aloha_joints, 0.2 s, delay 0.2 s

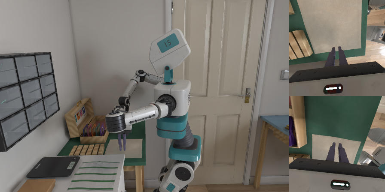R joints 110 0 -119 95 -70 61 -23, 387 42 58, 0 0 -100, -95 -31 0, 14. L joints 94 62 -105 134 83 -81 0, 325 231 56, 0 0 -100, -95 -31 0, 14. Torso joints 336. Base. Camera -164 1206 700, 31 -91 -27, -95 -31 -3
[1.637, 1.081, -1.826, 2.330, 1.453, -1.407, 0.000, 0.11, 1.914, -0.004, -2.075, 1.658, -1.223, 1.064, -0.408, 0.11, 0.336, 0.000, 0.000, 0.000]

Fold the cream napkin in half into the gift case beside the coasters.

[1.556, 1.077, -1.869, 2.298, 1.351, -1.345, -0.018, 0.21, 1.847, -0.039, -2.123, 1.626, -1.277, 1.011, -0.381, 0.21, 0.336, 0.000, 0.000, 0.000]
